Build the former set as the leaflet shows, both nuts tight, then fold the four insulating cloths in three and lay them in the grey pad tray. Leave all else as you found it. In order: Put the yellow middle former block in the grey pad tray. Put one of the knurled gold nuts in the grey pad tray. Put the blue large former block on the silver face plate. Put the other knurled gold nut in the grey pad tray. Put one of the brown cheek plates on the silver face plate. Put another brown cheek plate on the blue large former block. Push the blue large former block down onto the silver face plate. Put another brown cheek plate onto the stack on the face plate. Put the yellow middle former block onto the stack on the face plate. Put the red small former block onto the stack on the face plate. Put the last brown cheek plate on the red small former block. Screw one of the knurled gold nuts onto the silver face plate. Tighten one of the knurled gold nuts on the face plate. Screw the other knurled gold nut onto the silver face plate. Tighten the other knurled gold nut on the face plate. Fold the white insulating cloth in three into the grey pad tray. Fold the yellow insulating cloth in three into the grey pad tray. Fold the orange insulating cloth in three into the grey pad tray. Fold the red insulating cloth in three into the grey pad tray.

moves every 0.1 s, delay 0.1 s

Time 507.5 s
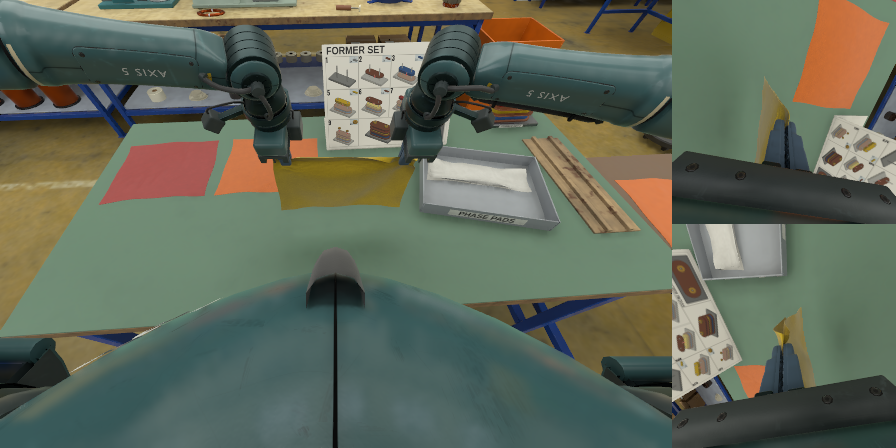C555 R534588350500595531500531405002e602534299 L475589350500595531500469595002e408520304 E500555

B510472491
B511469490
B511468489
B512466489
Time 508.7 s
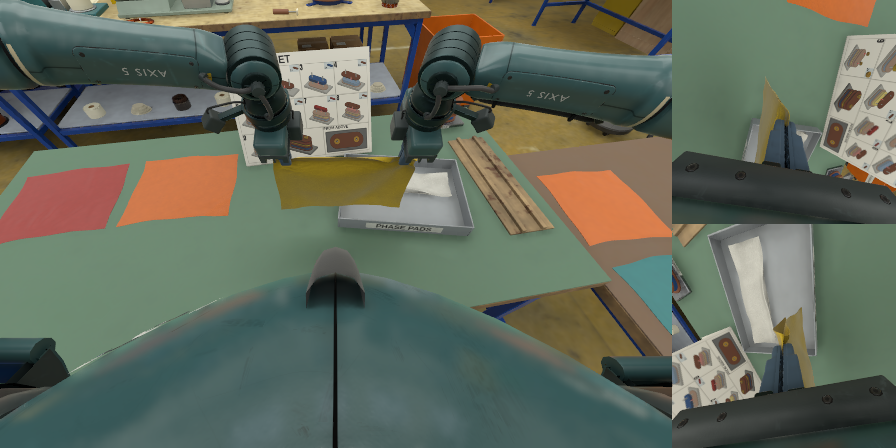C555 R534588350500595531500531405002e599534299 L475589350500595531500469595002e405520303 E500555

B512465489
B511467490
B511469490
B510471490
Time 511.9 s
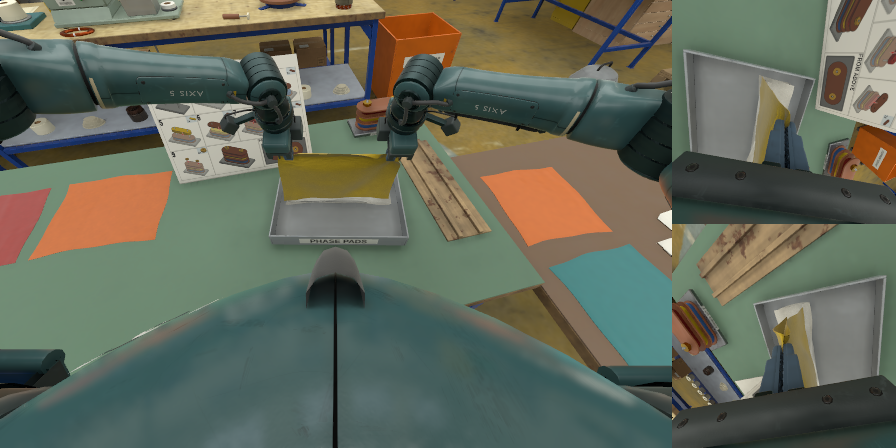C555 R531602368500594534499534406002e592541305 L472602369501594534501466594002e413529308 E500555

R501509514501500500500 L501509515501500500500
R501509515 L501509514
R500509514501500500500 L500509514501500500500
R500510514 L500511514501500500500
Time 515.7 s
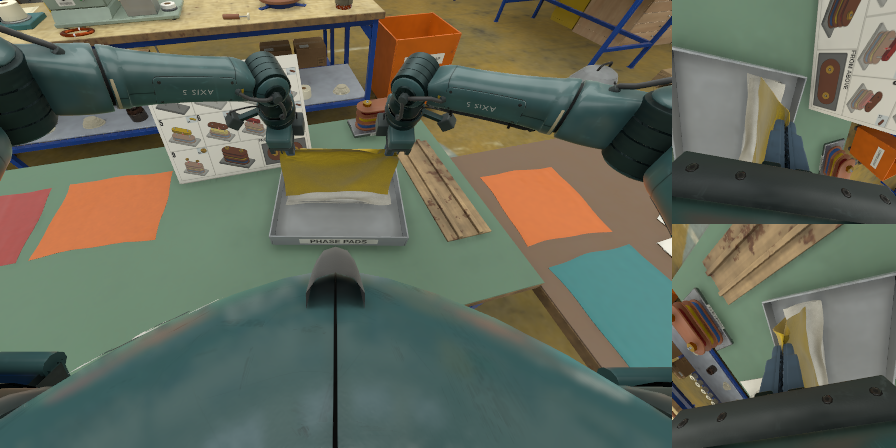C555 R532602373500593535498535407002e589542306 L472603374501594535501465594002e416531309 E500555

R499492487 L500493487499500500500
R500496486 L499496486
R500499485 L500499485
R500501484 L500501484
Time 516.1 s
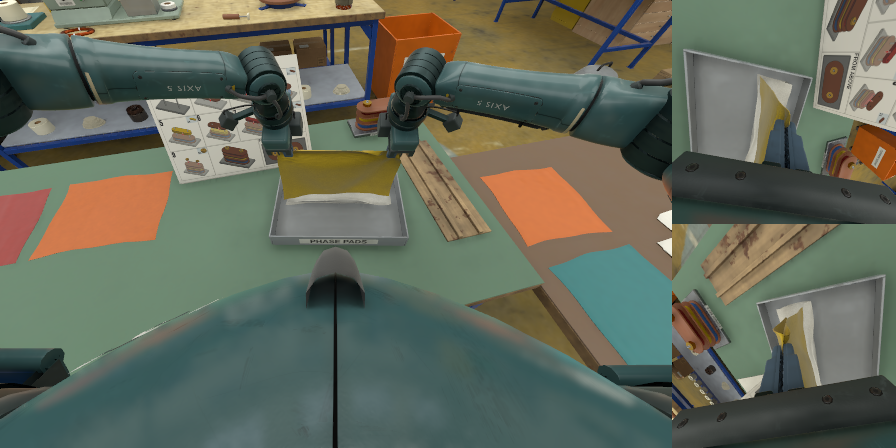C555 R532599368500594535498535406002e593541305 L472600369501594534501466594002e413528308 E500555

R500501484 L499501484
R500501487 L499501487
R500501491 L499501491
L500500496
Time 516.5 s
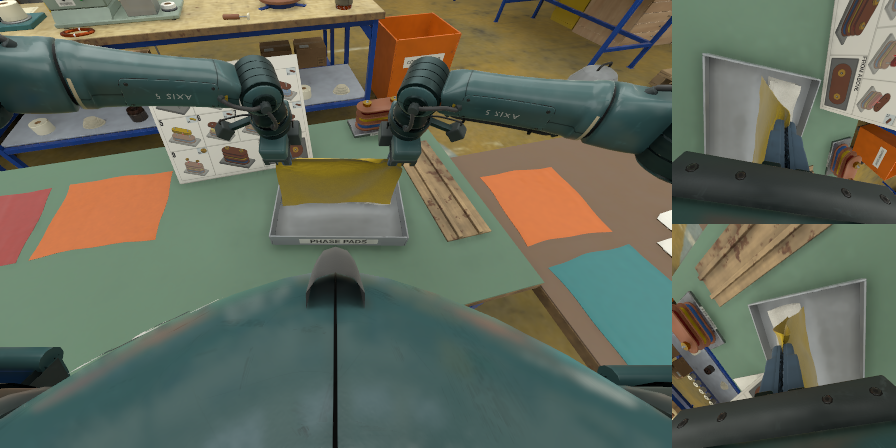C555 R531599361500594535498535406002e596541303 L472600362501594534501466594002e410528306 E500555

R500500499
hold
hold
hold
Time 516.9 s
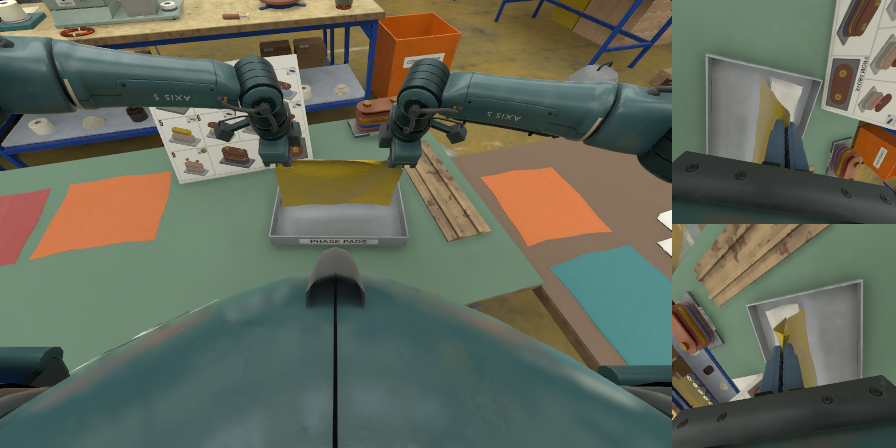C555 R531599360500594535498535406002e596541303 L472600361501594534501466594002e409527306 E500555

hold
R500502503 L500502503
R500504507 L500505506
R500507510 L500507510
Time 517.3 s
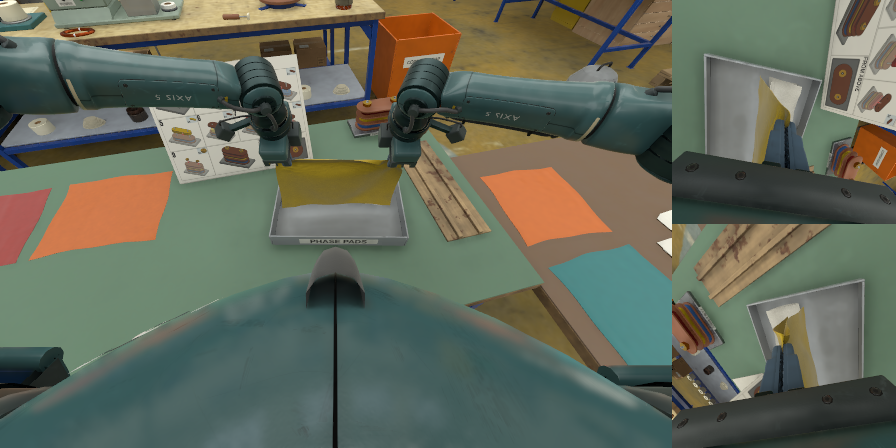C555 R531600361500594535498535406002e596541303 L472600362501594534501466594002e410528306 E500555

R500508512 L500508512501500500500
R501509512501500500500 L500508513
R501509512 L500509513
R501509513 L500509513501500500500
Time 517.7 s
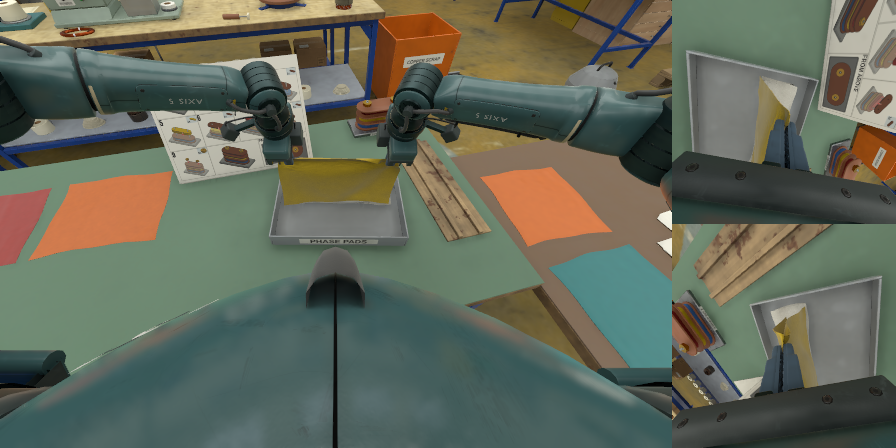C555 R531604366500594535498535406002e593543304 L472604367501594535501465594002e412530307 E500555

R500509513 L500509513
R500509513501500500500 L500508513
R501509513 L500509512501500500500
R500509512 L500509512
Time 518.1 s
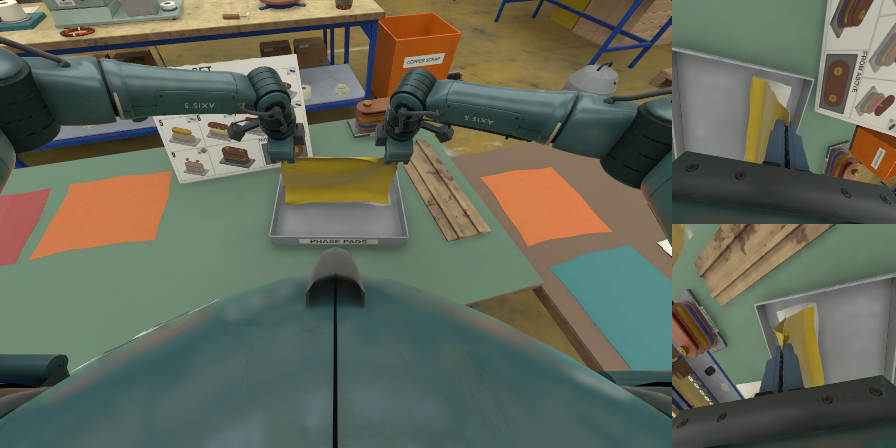C555 R532607371500593536498536407002e590545305 L472608372501594535501465594002e415533309 E500555

R500509512 L500509512
R501509512501500499500 L500509513
R500509512 L500509513
R500509512 L500509512
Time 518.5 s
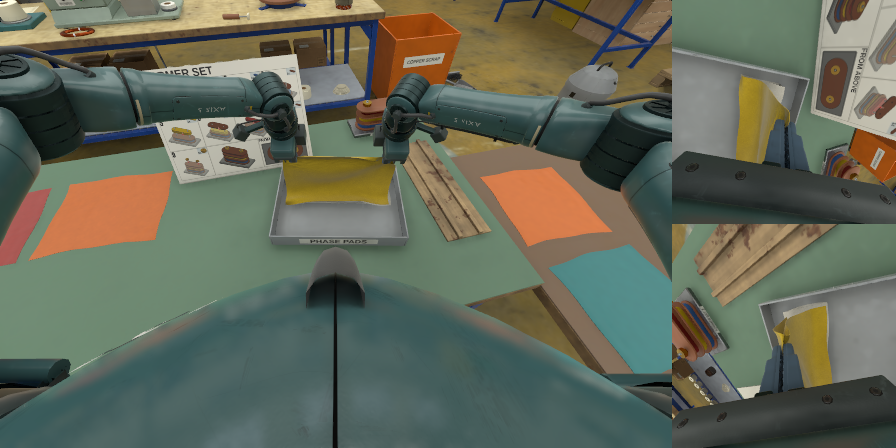C555 R532612377501593536498536407002e587547307 L472612379501593536501464593002e419537310 E500555

R500509512 L500509512501500500500
R501509513501500500500 L501509512
R501509513 L500510512
R500509512 L500509512
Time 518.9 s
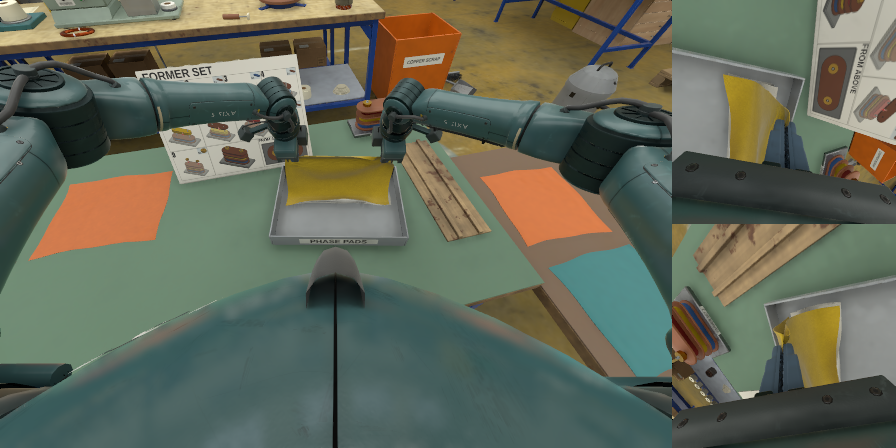C555 R532616383501593537498537407002e582549308 L472616384501593537501463593002e423540311 E500555

R500509512 L500509512501500500500
R500509512 L500509512
R500509511501500500500 L500509512
R501507509 L501508509
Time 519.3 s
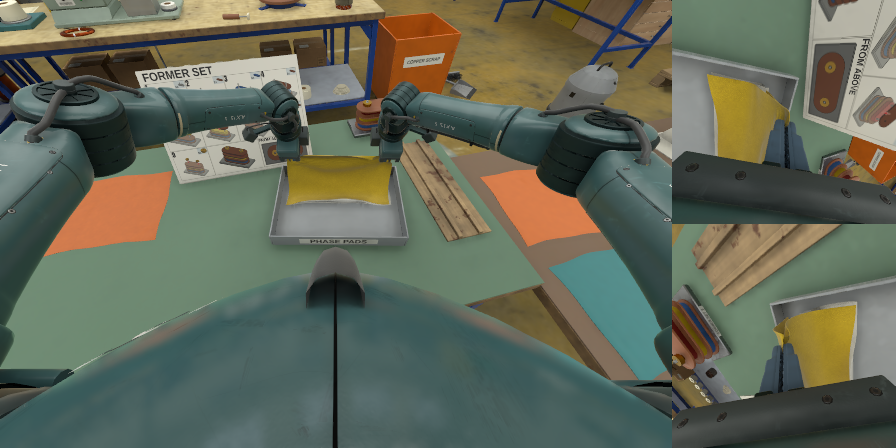C555 R532620388501593537498537407002e577552309 L472621389501593537501463593002e428545312 E500555

R501505507 L500505507
hold
hold
R500500500
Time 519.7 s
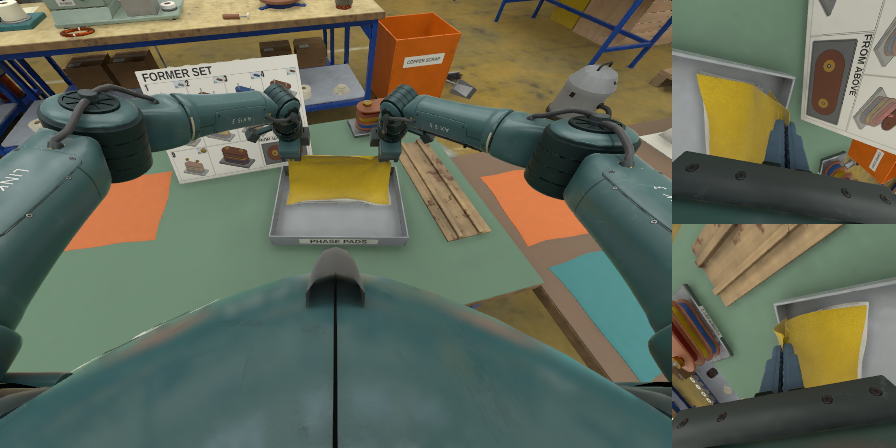C555 R532622391501593538498538407002e574553310 L473623392501593537501463593002e432547312 E500555

hold
hold
hold
hold
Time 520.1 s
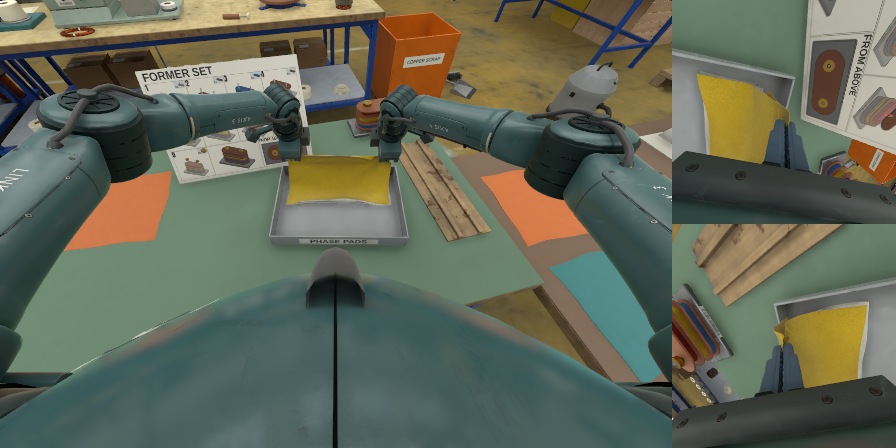C555 R532622391501593538498538407002e574553310 L473622392501593537501463593002e432547312 E500555

hold
hold
hold
hold
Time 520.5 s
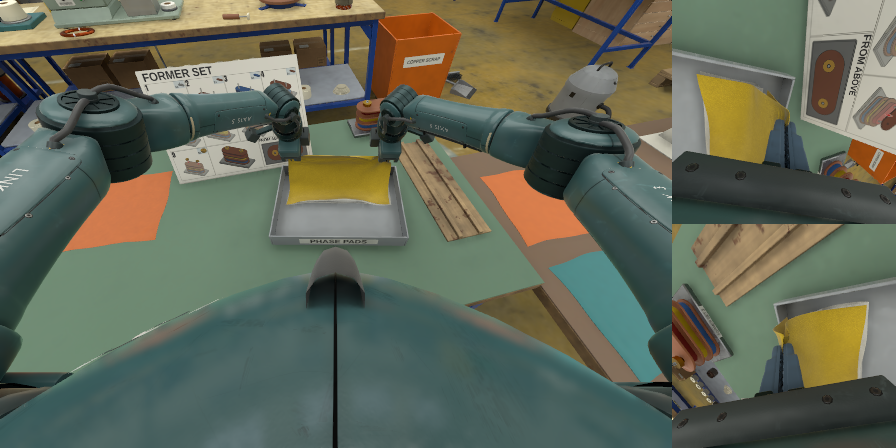C555 R532622391501593538498538407002e574553310 L473622392501593537501463593002e432547312 E500555

R500501497 L500502497
R500503494 L500504494
R500506491 L500505491
R500507489 L500506489
R500507488 L500507488501500500500
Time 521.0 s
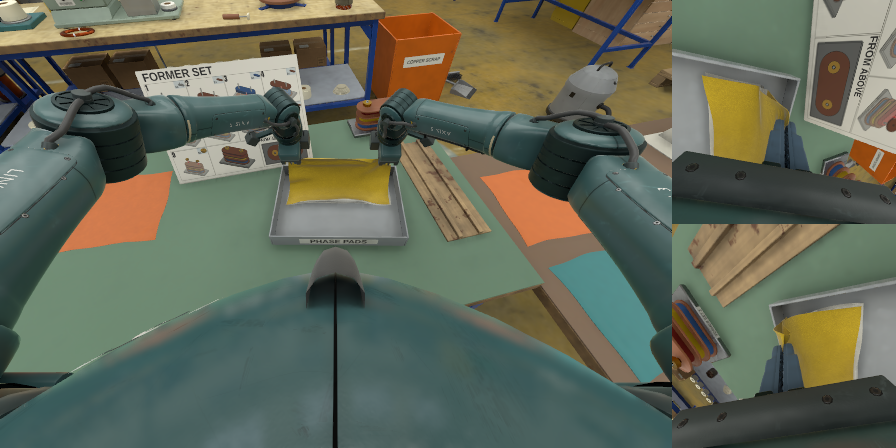C555 R532623388501593538499538407002e576554309 L472624389501593537501463593002e430547312 E500555

R500506488 L499507488
R500507487501500500500 L500506488
R500507487 L500507488e494496499
R500507488e508501497 L500507488501500500500
